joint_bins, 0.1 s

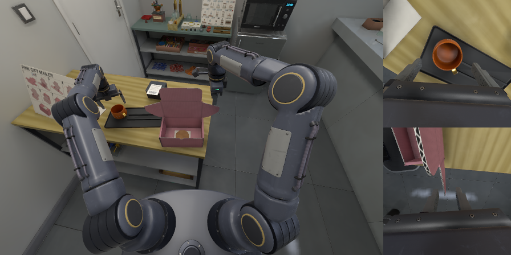R joints -17 42 2 67 -24 79 -64, 559 -109 234, 0 -5 -100, 100 -1 0, 36. L joints 19 60 -5 33 -16 74 5, 651 460 111, 9 4 -99, 41 -91 0, 110. Torso joints 554. Base. Head 0 54. Camera 47 1 718, 58 0 -81, 0 -100 0

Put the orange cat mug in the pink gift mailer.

128 128 128 128 128 128 128 84 130 132 128 129 128 122 128 255 128 128 128 128 128 128
